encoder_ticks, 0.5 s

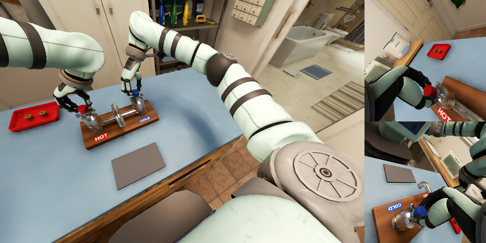R joints 92 41 -61 61 158 -112 -41, 557 -91 148, 0 0 -100, -50 87 0, 21, tips 13 22 105, 20 55 106, 5 56 105. L joints 129 29 -117 81 141 -109 174, 548 91 145, 0 0 -100, -27 -96 0, 23, tips 13 -18 104, 20 -53 105, 6 -55 105. Torso joints 213. Base. Camera 149 -41 467, 49 -36 -79, -49 -87 8
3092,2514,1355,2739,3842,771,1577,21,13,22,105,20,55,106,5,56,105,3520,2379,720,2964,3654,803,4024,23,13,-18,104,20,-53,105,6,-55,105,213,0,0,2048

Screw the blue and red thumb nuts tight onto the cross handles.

3035,2591,1402,2904,3660,985,1766,5,14,38,100,19,46,103,5,49,103,3491,2473,798,3108,3437,884,3853,5,13,-29,103,19,-49,104,5,-49,104,213,0,0,2048
